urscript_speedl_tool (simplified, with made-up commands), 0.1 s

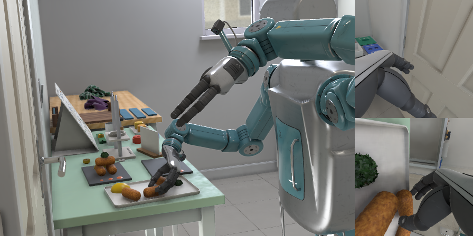R -92 504 1422, -66 67 -34, 46 1 -89, 49, tips 15 15 124, 21 79 125, 4 79 125. L 3 159 881, -75 65 13, 14 -3 99, 96, tips 15 12 123, 21 -106 124, 4 -106 125. Base. Camera 537, -1 20 98, 100 5 0

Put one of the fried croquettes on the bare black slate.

right: speedl(in_tool([0.008, 0.001, 0.013, 0.00, 0.00, 0.00]), a=5)
right: rq_move(124)
right: set_thumb([0.000, 0.000, 0.000])
right: set_index([0.000, 0.000, 0.000])
right: set_middle([0.000, 0.000, 0.000])
left: speedl(in_tool([0.000, 0.000, 0.000, 0.00, 0.00, 0.00]), a=5)
left: rq_move(0)
left: set_thumb([0.000, 0.000, 0.000])
left: set_index([0.000, 0.000, 0.000])
left: set_middle([0.000, 0.000, 0.000])
set_base([0.000, 0.000, 0.00])
